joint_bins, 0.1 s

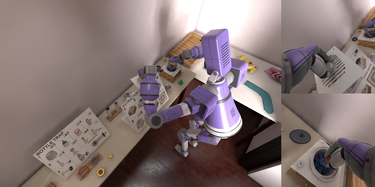R joints 97 49 -77 118 49 -73 56, 514 -116 960, 0 0 -100, 97 26 0, 13, tips 15 33 124, 25 59 126, 6 62 125, -10 43 56. L joints 109 75 -46 115 91 -90 22, 445 300 1184, 0 0 -100, -96 30 0, 25, tips 15 -25 124, 23 -63 125, 6 -65 125, -10 -43 56. Torso joints 437. Base. Camera -111 815 2097, 43 -37 -82, -67 -74 -2

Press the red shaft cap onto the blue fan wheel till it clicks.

126 128 127 128 126 129 128 0 128 128 128 128 128 128 128 128 128 128 128 128 128 128 128 128 128 128 128 25 128 128 128 128 128 128 128 128 128 128 128 128 128 128 128 128
